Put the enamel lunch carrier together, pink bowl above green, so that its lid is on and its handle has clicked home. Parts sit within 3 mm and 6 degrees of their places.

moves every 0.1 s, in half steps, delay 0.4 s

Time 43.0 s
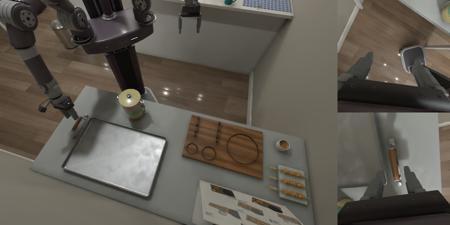C561 R364700350508595469406517528049e365584393 L529644462499595468400497495094e485538488

R503520495
R501508498
hold
hold
R500498500500500500460
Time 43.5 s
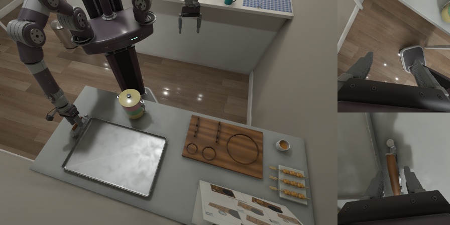C561 R364713346508595469406517528049e366596390 L529644462499595468400497495094e485538488

R500498502500500500460
R500498502500500500460
R500498502500500500481
hold
hold
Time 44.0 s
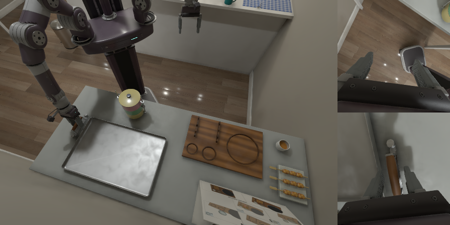C561 R365714345508595469406517528028e366596390 L529644462499595468400497495094e485538488

R498480500
R500456500500498500500
R507424504500492500500
R520400507500482500500
R545398516500464498500
R570410524501450498500
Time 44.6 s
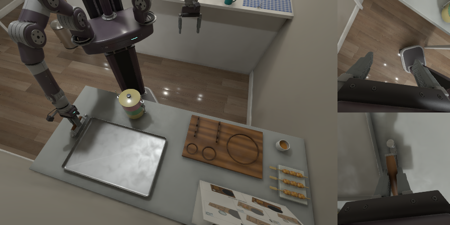C561 R365710345508595469405517527019e366592390 L529644462499595468400497495094e485538488

R588430530501444498500
R599446534501444498500
R604454537503444497500
R606456538503442497500
R604456539501442496500
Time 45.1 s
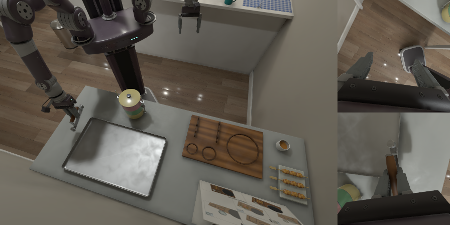C561 R378687350518595473402517495019e372570394 L529644462499595468400497495094e485538488

R604456539501442496500
R604454539501442498500
R604454539503442497500
R602456537503444497500
R602456537503444497500
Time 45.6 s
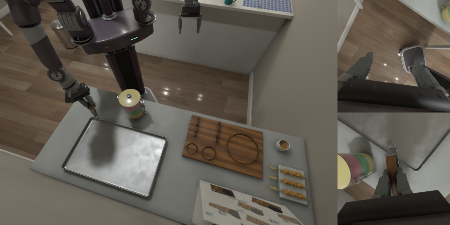C561 R405675360529595486417518447019e385559398 L529645462499595468400497495094e485538488

R602454537501444498500
R600456538501446496500
R591464536501456498500
R577474529501468498500
R548496519501482498500
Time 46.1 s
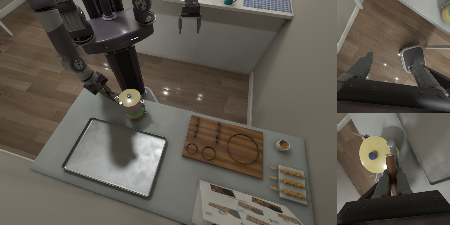C561 R432664370532595503453519414019e399552404 L529645462499595468400497495094e485538488

R521514509
R503514503
R498504500
hold
hold
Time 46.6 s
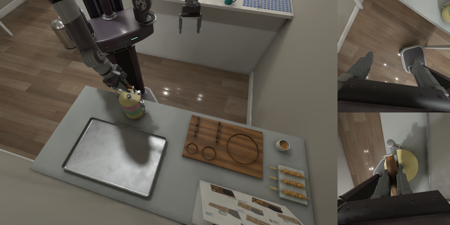C561 R448660377531594512476520405019e407553406 L529645462499595468400497495094e485538488

hold
R498502500
R498508500500500498500
R498510500
R498508500
R498508500
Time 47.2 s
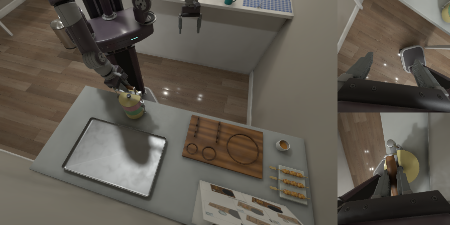C561 R449661377531594512476520405019e407553405 L529645462499595468400497495094e485538488

R499508502
R497510503
R497510503
R498510500
R498510500
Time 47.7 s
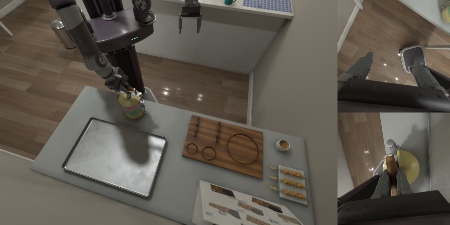C561 R449664376532594512476520405019e408555404 L529645462499595468400497495094e485538488

R499510502
R499508502
R498508500
R498510500
R498514500
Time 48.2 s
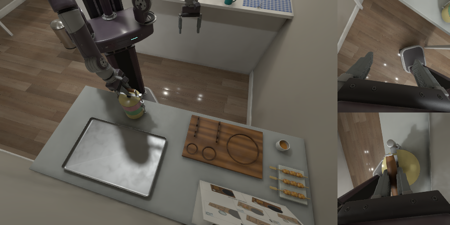C561 R448667377532594512476520405019e409557402 L529645462499595468400497495094e485538488

R498518500
R498522500
R500526500
R500500498
hold
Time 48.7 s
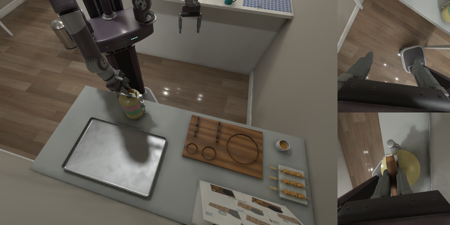C561 R448668377532594511476519405019e409558402 L529645463499595467400497495094e485538488

hold
hold
hold
hold
R500496500
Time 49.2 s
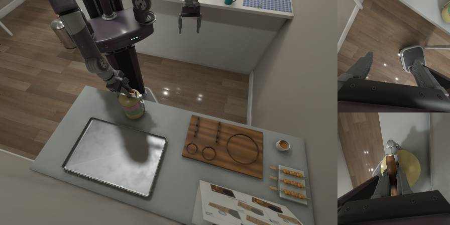C561 R449668376532594512476520405019e409558402 L529645462499595468400497495094e485538488

R500492500
hold
hold
R497492503
hold
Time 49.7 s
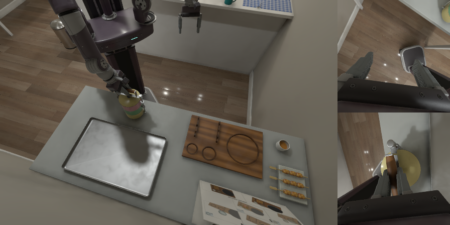C561 R449668377532594512476520405019e409557402 L529645462499595468400497495094e485538488

hold
hold
R498500500
R498504500500500500528
R497502503
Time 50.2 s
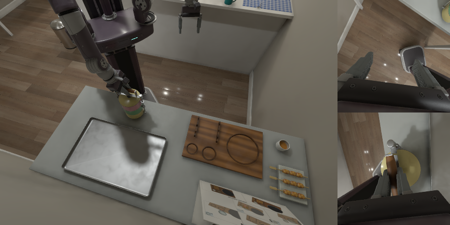C561 R449668377532594512476520405019e409557402 L529644462499595468400497495094e485538488

hold
hold
R496498501
R494486499
R487468499
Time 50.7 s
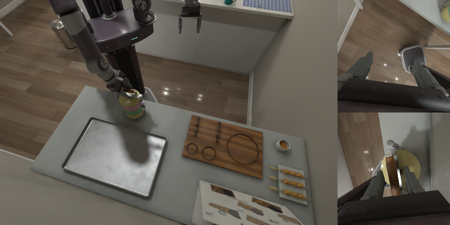C561 R449669377532594512476520405047e409558402 L529645462499595468400497495094e485538488

R477444499
R464428505
R453432526
R444446549
R444462559
R452474555
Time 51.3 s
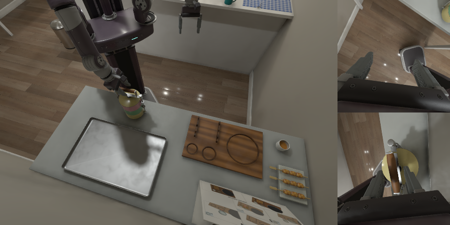C561 R445660376532594511476520405047e404551407 L529645462499595468400497495094e485538488

R467484541
R479492526
R489496513
R495498503
hold
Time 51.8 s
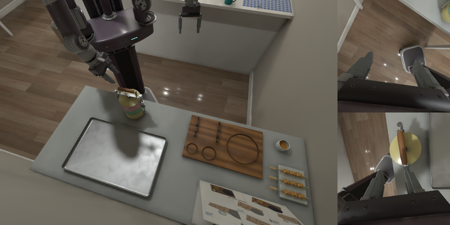C561 R432649388532594511476519405047e394542420 L529645462499595468400497495094e485538488

hold
hold
hold
hold
hold
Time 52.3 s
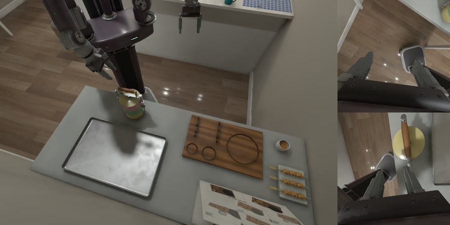C561 R431649390531594512476520405047e393541422 L529645462499595468400497495094e485538488

R496500501
hold
hold
hold
hold
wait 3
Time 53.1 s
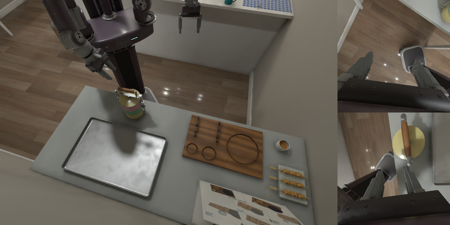C561 R430649390531594512476520405047e393541422 L529645462499595468400497495094e485538488

hold
hold
hold
hold
hold
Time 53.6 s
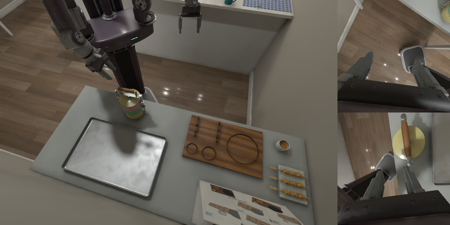C561 R430649390531594512476520405047e393541422 L529645462499595468400497495094e485538488

done
